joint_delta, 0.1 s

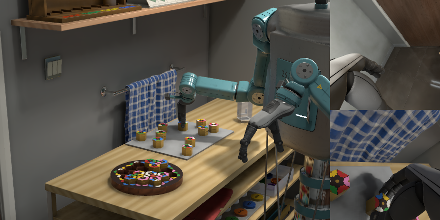R joints -14 20 47 97 -8 -86 74, 155 -652 39, 0 0 -100, -42 -91 0, 35, tips 15 20 124, 21 70 125, 4 70 125. L joints 31 39 -26 139 29 -107 47, 413 216 258, 0 0 -100, -100 0 0, 96, tips 15 12 123, 21 -106 124, 4 -106 125. Torso joints 348. Base. Camera 1230 1255 767, -44 -85 -29, -89 46 0

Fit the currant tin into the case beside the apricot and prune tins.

R490511506531514469496483t502521496i500487497m500496498 L501500501501501499500500 B500500500
